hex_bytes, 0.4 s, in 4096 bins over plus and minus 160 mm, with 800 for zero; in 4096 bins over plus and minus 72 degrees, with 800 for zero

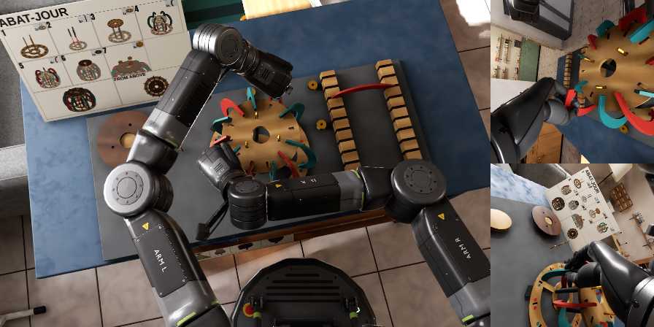R -66 997 260, 8 97 22, -67 -11 74, 0, tips 15 40 125, 24 54 126, 6 55 125, -10 42 56, -22 41 51. L 54 951 444, 15 91 39, -84 -9 54, 0, tips 15 -42 123, 24 -51 125, 5 -54 125, -10 -43 56, -22 -42 51. Base. Camera 1165, -1 96 27, 100 1 0

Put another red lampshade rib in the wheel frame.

800800800800800800FFF8008008008008008008008008008008008008008008007878886147EF85B6BEFFF800800800800800800800800800800800800800800800800800800
